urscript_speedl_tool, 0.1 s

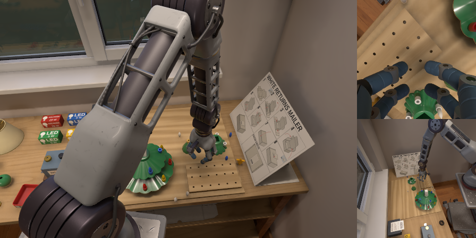R 75 782 541, -1 100 0, -81 -1 59, 22, tips 18 -19 146, 18 19 146, -18 19 146, -18 -19 147. Base. Camera 908, -1 73 69, 100 2 0

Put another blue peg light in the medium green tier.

speedl(in_tool([-0.176, -0.093, 0.065, 0.01, -0.02, 0.72]), a=5)
rq_move(210)
set_thumb([0.000, 0.000, 0.000])
set_index([0.000, 0.000, 0.000])
set_middle([0.000, 0.000, 0.000])
set_ring([0.000, 0.000, 0.000])
set_base([0.000, 0.000, 0.00])
